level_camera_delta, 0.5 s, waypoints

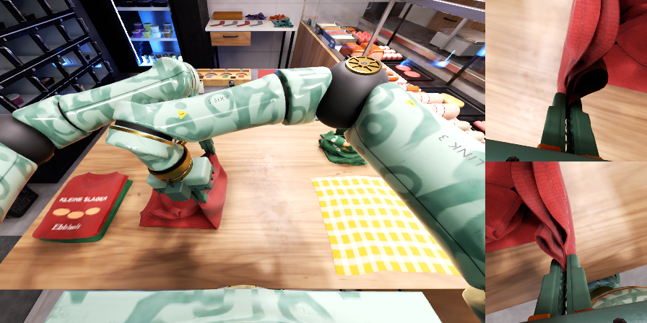R -100 357 172, 17 99 0, 99 -17 0, 4. L -98 363 331, 18 98 -2, -98 18 -1, 4. Base. Head 0 52. Camera 1351, 0 78 62, 100 0 0

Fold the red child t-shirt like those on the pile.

R507500500500500500496 L507500500500500500497 B500506500 E501500
